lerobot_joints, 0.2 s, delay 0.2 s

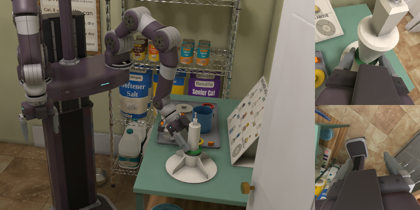R joints 16 10 22 127 0 21 -16, 320 -261 273, 0 0 -100, 0 -100 0, 94. L joints 17 43 52 95 0 -60 0, 466 309 116, 73 22 -64, 28 -96 0, 72. Torso joints 843. Base. Camera 1468 -553 968, -74 50 -46, 55 84 3
{"right_j1.pos": 15.7, "right_j2.pos": 9.9, "right_j3.pos": 22.4, "right_j4.pos": 127.1, "right_j5.pos": 0.2, "right_j6.pos": 20.6, "right_j7.pos": -15.8, "right_grip.pos": 100, "left_j1.pos": 16.5, "left_j2.pos": 43.0, "left_j3.pos": 52.3, "left_j4.pos": 94.5, "left_j5.pos": -0.1, "left_j6.pos": -59.8, "left_j7.pos": 0.0, "left_grip.pos": 77, "t1.pos": 842.7, "forward.pos": 0.0, "left.pos": 0.0, "turn_left.pos": 0.0}

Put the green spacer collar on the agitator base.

{"right_j1.pos": 15.5, "right_j2.pos": 10.1, "right_j3.pos": 22.4, "right_j4.pos": 126.9, "right_j5.pos": 0.0, "right_j6.pos": 20.8, "right_j7.pos": -15.5, "right_grip.pos": 100, "left_j1.pos": 16.7, "left_j2.pos": 46.1, "left_j3.pos": 52.3, "left_j4.pos": 91.7, "left_j5.pos": -0.2, "left_j6.pos": -60.0, "left_j7.pos": 0.0, "left_grip.pos": 66, "t1.pos": 842.6, "forward.pos": 0.1, "left.pos": -0.1, "turn_left.pos": 0.0}
